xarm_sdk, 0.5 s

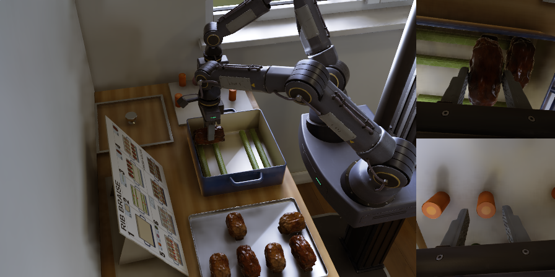R 418 -436 944, 0 0 -100, 100 -1 0, 45. L 497 -146 981, 0 0 -100, 2 -100 0, 46. Base. Camera 729 889 1946, -16 -71 -68, -98 22 0
right.set_servo_cartesian([417.6, -435.8, 943.6, 179.9, -0.1, 89.7])
right.set_gripper_position(351)
left.set_servo_cartesian([496.8, -145.9, 981.4, -179.9, -0.2, 1.3])
left.set_gripper_position(354)
base.move(0.0, 0.0, 0.0)

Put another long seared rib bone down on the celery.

right.set_servo_cartesian([417.6, -435.6, 943.7, 179.9, 0.0, 89.7])
left.set_servo_cartesian([496.7, -145.3, 923.8, -180.1, -0.2, 1.3])
left.set_gripper_position(470)
base.move(0.3, 0.2, 0.0)
